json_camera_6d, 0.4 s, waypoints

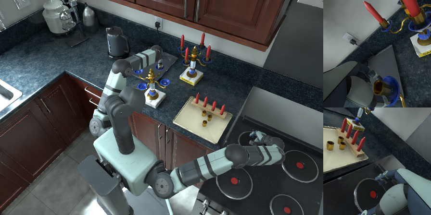R 480 185 1199, -23 55 80, 29 -75 59, 74, tips 12 -4 104, 20 83 105, 5 83 105, -8 34 55. L -11 -278 1456, 1 62 78, -6 78 -62, 20, tips 9 -16 105, 17 -60 106, 5 -37 59, -8 -35 52. Base. Camera 1212, -1 -62 -78
{"right": {"position": [0.480, 0.185, 1.199], "rotation": [-0.928, -0.371, -0.017, 0.290, -0.751, 0.594], "gripper": 0.074, "thumb": [0.012, -0.004, 0.104], "index": [0.020, 0.083, 0.105], "middle": [0.005, 0.083, 0.105], "ring": [-0.008, 0.034, 0.055]}, "left": {"position": [-0.011, -0.278, 1.456], "rotation": [0.998, 0.042, -0.041, -0.058, 0.783, -0.620], "gripper": 0.020, "thumb": [0.009, -0.016, 0.105], "index": [0.017, -0.060, 0.106], "middle": [0.005, -0.037, 0.059], "ring": [-0.008, -0.035, 0.052]}, "base": [0.000, 0.000, 0.000]}

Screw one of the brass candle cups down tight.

{"right": {"position": [0.480, 0.185, 1.199], "rotation": [-0.928, -0.372, -0.017, 0.289, -0.751, 0.594], "gripper": 0.074, "thumb": [0.012, -0.005, 0.105], "index": [0.020, 0.082, 0.105], "middle": [0.005, 0.083, 0.105], "ring": [-0.008, 0.034, 0.055]}, "left": {"position": [-0.011, -0.278, 1.456], "rotation": [0.998, 0.041, -0.042, -0.058, 0.782, -0.620], "gripper": 0.000, "thumb": [0.013, -0.029, 0.103], "index": [0.014, -0.046, 0.103], "middle": [0.005, -0.037, 0.059], "ring": [-0.008, -0.035, 0.051]}, "base": [0.000, 0.000, 0.000]}
